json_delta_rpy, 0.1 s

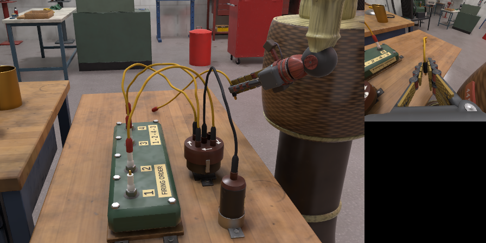R 312 -15 189, 36 -82 -45, -86 -48 16, 12. Base. Camera 803 908 512, -30 -87 -39, -95 32 0

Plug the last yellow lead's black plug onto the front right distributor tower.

{"arm": {"position": {"x": 10.9, "y": 26.7, "z": -0.3}, "rotation": {"roll": -1.9, "pitch": -2.7, "yaw": 5.1}, "grip": 0.00}}
